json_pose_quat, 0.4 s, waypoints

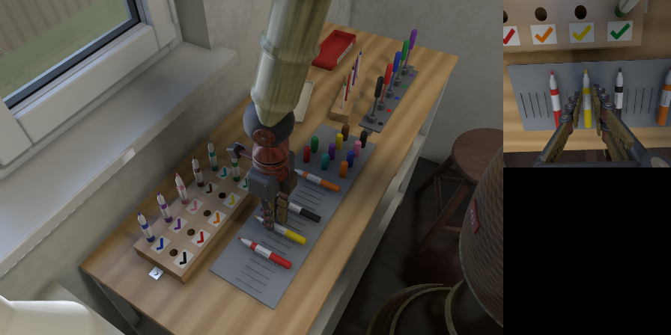R 567 14 42, -1 0 -100, -34 -94 0, 19. Camera 463 476 755, 19 -63 -76, -97 -23 -6
{"arm": {"position": [0.567, 0.014, 0.042], "rotation": [0.001, -0.985, 0.174, 0.004], "gripper": 0.019}}

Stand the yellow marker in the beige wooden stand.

{"arm": {"position": [0.568, 0.014, 0.028], "rotation": [0.001, -0.985, 0.174, 0.003]}}
